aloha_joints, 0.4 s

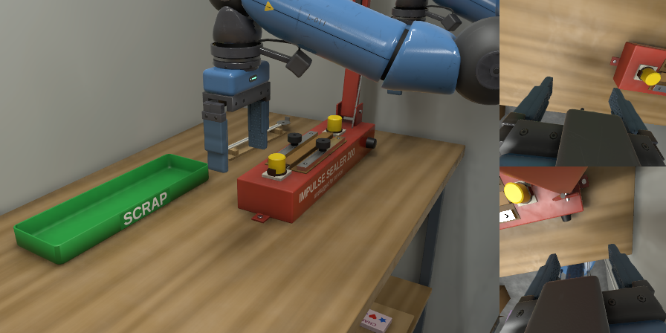R joints -8 1 114 0 -115 8, 425 -169 160, 0 0 -100, 0 -100 0, 78. L joints 13 15 96 0 -111 -13, 507 318 159, 0 0 -100, 0 -100 0, 91. Torso joints 801. Camera 122 881 428, 50 -77 -40, -84 -54 -1
[0.234, 0.259, 1.675, -0.001, -1.934, -0.234, 0.97, -0.134, 0.020, 1.985, 0.000, -2.004, 0.136, 0.83, 0.801]

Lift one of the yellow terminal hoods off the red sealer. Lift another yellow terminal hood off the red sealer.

[0.077, 0.239, 1.676, -0.001, -1.915, -0.068, 0.64, -0.263, 0.061, 1.945, -0.001, -2.005, 0.255, 0.64, 0.801]
